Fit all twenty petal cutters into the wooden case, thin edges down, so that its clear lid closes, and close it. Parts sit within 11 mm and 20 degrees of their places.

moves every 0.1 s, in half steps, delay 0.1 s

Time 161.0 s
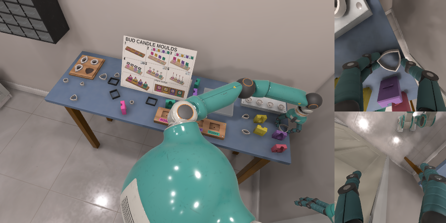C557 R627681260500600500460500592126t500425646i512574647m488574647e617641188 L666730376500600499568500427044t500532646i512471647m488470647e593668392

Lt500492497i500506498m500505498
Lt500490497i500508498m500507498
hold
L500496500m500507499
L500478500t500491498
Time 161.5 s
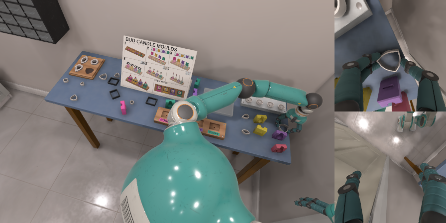C557 R627681260500600500460500592126t500425646i512574647m488574647e617641188 L666730376500600499568500427042t500530645i512471647m488471646e593668392

L500454500
L494422501
L486402505
L477396512
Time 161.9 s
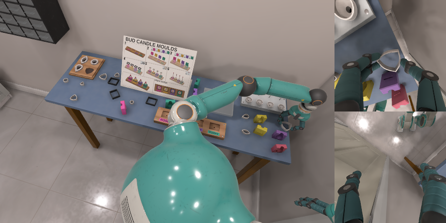C557 R627681260500600500460500592126t500425646i512574647m488574647e617641188 L665720376500600499568500427042t500530645i512471647m488471646e592663392

L467406515
L454434521
L446466526
L452492525
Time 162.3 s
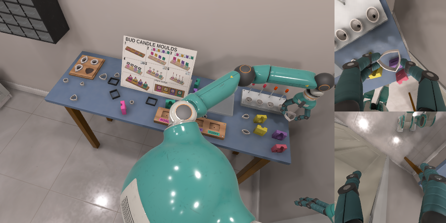C557 R627681260500600500460500592126t500425646i512574647m488574647e617641188 L659701379500600500569500427042t500530645i512471647m488471646e587653399

L464504520
L481506510
hold
hold
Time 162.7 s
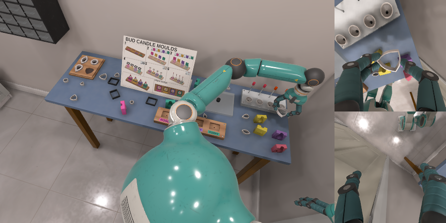C557 R627681260500600500460500592126t500425646i512574647m488574647e617641188 L651700384500600499569500427042t500530645i512471647m488471646e581653407

B500500501
B498503508
B495507522
B492512538
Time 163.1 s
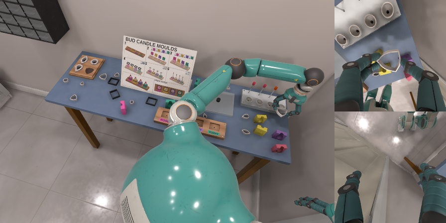C557 R627681261500600500459500591126t500425646i512574647m488574647e618641189 L650701384499600499569500428042t500530645i512471647m488471646e579653408

B490516552
B487520563
B485522569
B485522571
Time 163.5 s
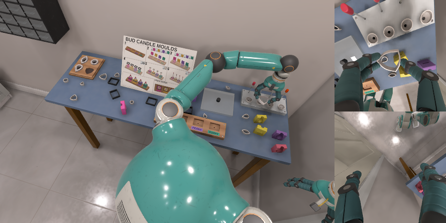C557 R624681280500600500446500584126t500425646i512574647m488574647e625641208 L628701406499600499579500439042t500530645i512471647m488471646e556653419

B485521570
B486520565
B488517556
L500500498 B491514545
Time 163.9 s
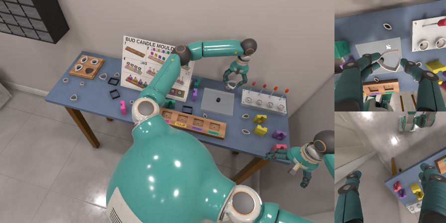C557 R614681307500600499430500571126t500425646i512574647m488574647e630641236 L593701431500600499590500456042t500530645i512471647m488471646e519653428

B494509530
B498504514
L504500498502500502500
hold
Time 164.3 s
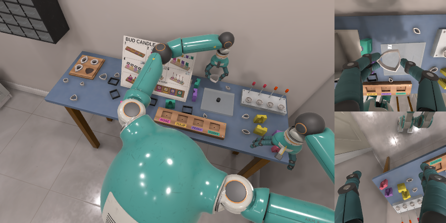C557 R607681319500600499423500564126t500425646i512574647m488574647e631641250 L574701440500600499594499465042t500530645i512471647m488471646e501653430

hold
hold
L486500483
L470502465
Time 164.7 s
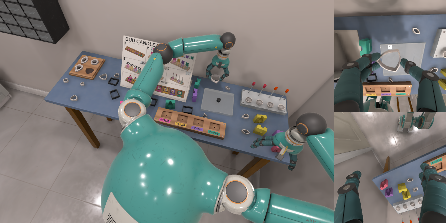C557 R608681318500600500424500564126t500425646i512574647m488574647e631641250 L575701439500600500594500465042t500530645i512471647m488471646e502653430

L444504446500496500500
L421504436500492500500
L397504438500486500500
L380506446498480500500
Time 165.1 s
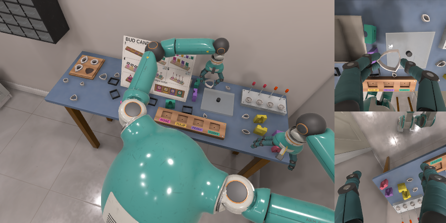C557 R608681318500600500424500564126t500425646i512574647m488574647e631641249 L564701429500600501595500467042t500530645i512471647m488471646e490653434

L369504461498474500500
L361506476498468502500e365484494
L360506491498464500500e355482479
L361504501498462500500e353482463
